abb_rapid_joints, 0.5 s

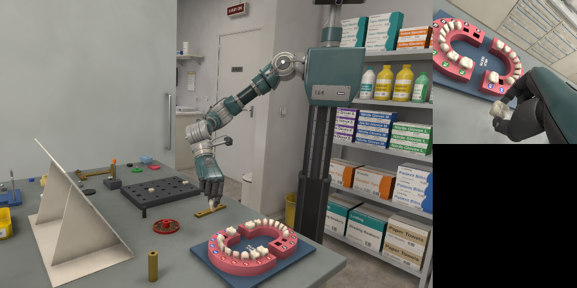R joints 13 49 -19 89 73 -58 -42, 512 -289 109, 2 -1 -100, 70 72 1, 11, tips 15 28 124, 15 64 125, 7 45 63, -10 43 56, -22 42 51. Torso joints 905. Base. Camera 1257 -6 459, -92 -34 -21, -36 93 4
MoveAbsJ [13.0,49.3,-18.8,89.3,73.3,-57.6,-41.6], vmax, fine, tool0;
g_MoveTo 11.3;
Set_thumb [14.7,28.0,124.4];
Set_index [15.1,64.2,125.3];
Set_middle [6.8,44.5,62.8];
Set_ring [-10.0,42.9,55.9];
Set_little [-22.0,41.8,50.7];
Set_torso [905.2];
Set_base [0.0,0.0,0.0];

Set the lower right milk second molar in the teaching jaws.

MoveAbsJ [26.7,34.8,-32.0,89.2,64.2,-64.9,-39.1], vmax, fine, tool0;
g_MoveTo 0.0;
Set_thumb [15.3,36.1,122.4];
Set_index [16.3,55.6,123.1];
Set_middle [6.8,44.6,62.9];
Set_ring [-10.1,43.1,55.8];
Set_little [-21.3,41.0,51.0];
